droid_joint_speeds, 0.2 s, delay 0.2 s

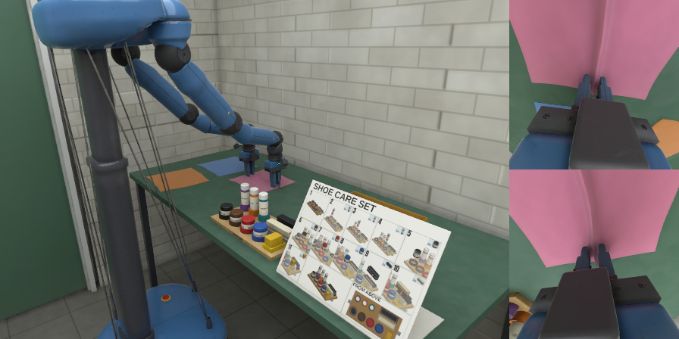R joints -13 37 36 0 -73 -77, 602 -92 14, 0 0 -100, 100 1 0, 19. L joints -11 34 40 0 -74 -78, 600 111 14, 0 0 -100, -100 -1 0, 18. Torso joints 772. Base. Camera -468 -1362 680, 56 75 -33, 79 -61 -3

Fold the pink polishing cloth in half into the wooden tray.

[0.01, -0.01, 0.03, 0.04, 0.00, -0.03, 0.93, 0.00, -0.02, 0.02, 0.00, 0.01, 0.00, 0.93, 0.000, 0.000, 0.000, 0.00]
